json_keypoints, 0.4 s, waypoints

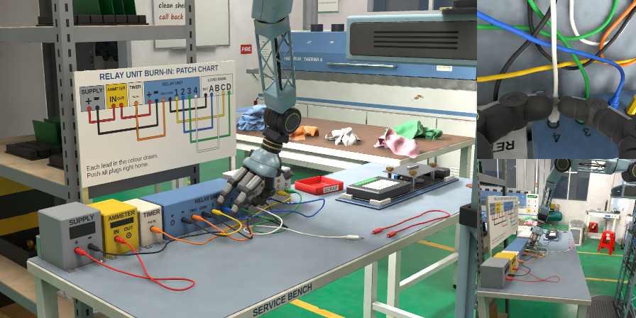R 778 -21 48, 22 26 -94, -15 96 23, 4, tips 0 -16 158, 30 94 176, 0 12 161, -30 94 176. Base. Camera -629 1091 571, 78 -59 -21, -61 -79 -1
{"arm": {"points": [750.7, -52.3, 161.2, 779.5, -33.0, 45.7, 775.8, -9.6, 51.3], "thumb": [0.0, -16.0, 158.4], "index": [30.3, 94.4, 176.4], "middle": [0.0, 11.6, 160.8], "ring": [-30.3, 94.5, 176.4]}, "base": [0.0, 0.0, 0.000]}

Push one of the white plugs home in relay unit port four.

{"arm": {"points": [756.8, -51.4, 163.7, 785.5, -30.3, 48.7, 782.5, -10.5, 53.4], "thumb": [0.0, -4.9, 151.5], "index": [30.3, 94.5, 176.4], "middle": [0.0, -5.4, 149.7], "ring": [-30.3, 93.5, 176.4]}, "base": [0.1, 0.0, 0.000]}
